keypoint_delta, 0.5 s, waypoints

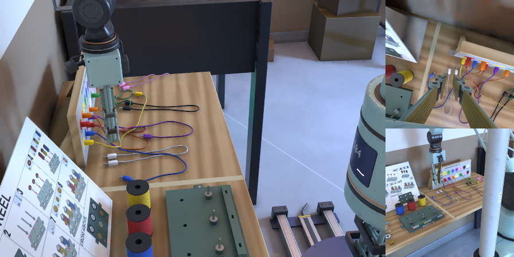R -226 656 976, -1 100 1, -25 -1 97, 22. Base. Camera 766, -1 56 83, 100 2 0

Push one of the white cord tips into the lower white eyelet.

R499585500502499498503500498 B500500500
